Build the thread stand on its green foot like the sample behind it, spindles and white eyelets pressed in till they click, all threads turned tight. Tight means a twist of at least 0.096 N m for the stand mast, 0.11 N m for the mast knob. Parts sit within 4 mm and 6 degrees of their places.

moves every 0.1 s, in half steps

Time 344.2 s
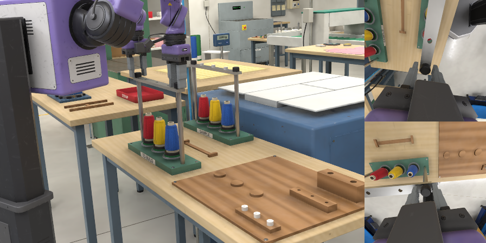C515 R491567619500600500564500424037e485449564 L454567687500600500416500446037e371497687

R500500500500346500500 L499500498498346501500
R501498502502346499500e581542457 L500498500498346501500e510458484
R501500502502346499500 L498498501498346501500
R501498502500346500500 L498498501500346500500e512456480
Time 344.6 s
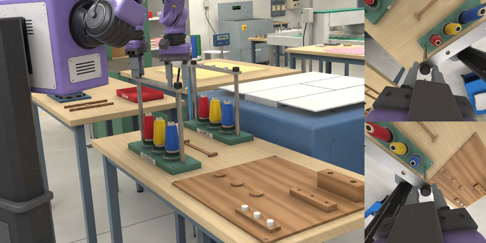C515 R491567619500600500600500492037e497455558 L454567687500600500479500402037e373490685

R503500500500346500500 L500498500500346500500
R503498500500346500500 L500500500500346500500e514454476
R500500500500346500500 L500500500500346500500
R500500500500346500500e560562469 L498500501500344500500e519454472
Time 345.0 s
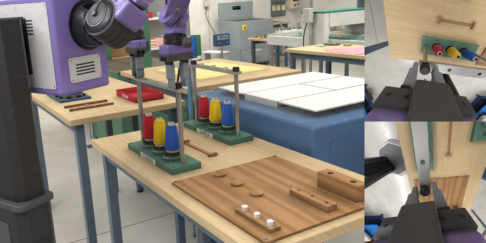C515 R492567619500600500576500565037e507463553 L454567686500600500554500416037e375483682

R500500500500346500500 L498498501500344500500
R500500500501346502500 L498498501500346500500e522456467
R500498500501346502500 L500498500500346500500
R500498500500346500500 L500498500500346500500e527458460
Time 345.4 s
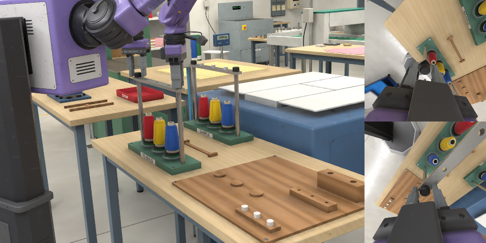C515 R491567619500600500508500600037e514472549 L454567687500600500598500479037e378476677

R501498502500354500500 L500498500500352500500
R500500500500390500500 L498500501500390500500
L498500501500432500500
R500500500
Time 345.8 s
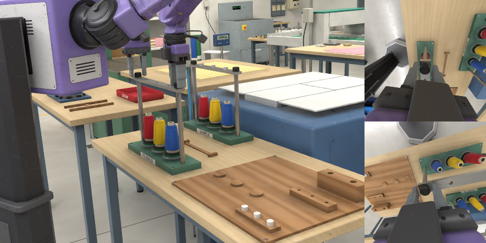C515 R492567619500600500454500589037e518478547 L454567687500600500594500534037e382471671

R500500500500490500463 L500500500500490500463
hold
L500500500500500500500
hold
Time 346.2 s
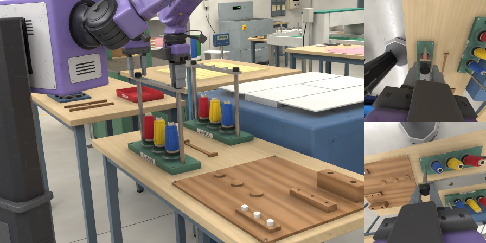C515 R492567619500600500452500588024e518479547 L454567687500600500593500536028e382471671

hold
L500500500
R498500501500506500500 L500500500500508500500
R498500501500544500500e495492504 L500500500500544500500
R498500501500588500500 L500500500500588500500e480526529
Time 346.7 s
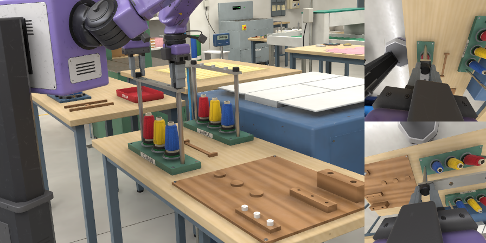C515 R492567619500600500455500589024e518478547 L454567687500600500595500533025e382471671

R498500501500626500500 L500500500500626500500
R498500501500646500500 L500500500500646500500e470546545
R498500501500656500500 L500500500500654500500
R498500501500660500500e456440523 L500500500500656500500
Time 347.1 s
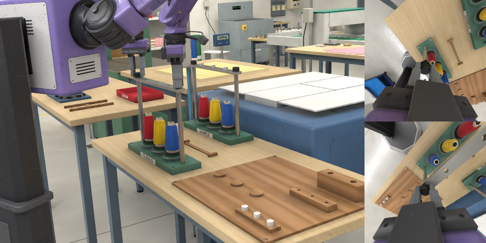C515 R492567619500600500519500598024e514472549 L454567686500600500595500468025e378477677

R498500501500660500500 L500500500500658500500
R500500503500660500500e447440530 L500500500500658500500e478552533
R500500503500660500500 L500500500500658500500
R500500503499660498500e435440537 L500500500500658500500e483554530
